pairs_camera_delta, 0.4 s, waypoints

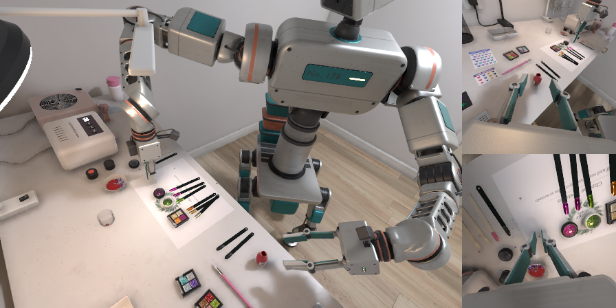R -269 78 794, -11 74 66, 52 61 -60, 14. L 149 240 581, -91 21 37, 15 -65 75, 56. Camera 633, 11 -74 -66

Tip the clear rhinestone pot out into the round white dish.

R: position x=+0 y=+1 z=+1 grip=-9 | L: position x=+0 y=+0 z=+0
